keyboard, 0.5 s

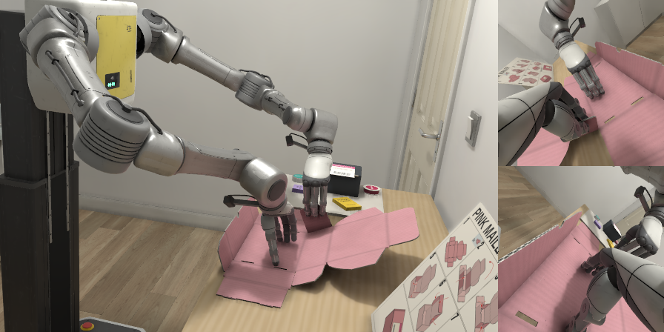R 118 545 1116, 21 98 -2, 25 -3 97, 104, tips 9 -11 132, 25 115 134, 7 113 135, -11 113 131. L 207 492 1243, 12 99 -2, 19 0 98, 0, tips 17 -42 134, 24 -56 135, 6 -57 135, -12 -58 132. Base. Camera 559, 3 30 95, 100 -9 0

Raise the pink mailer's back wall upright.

R> x10 L> a36 f20 k4 q10 l8
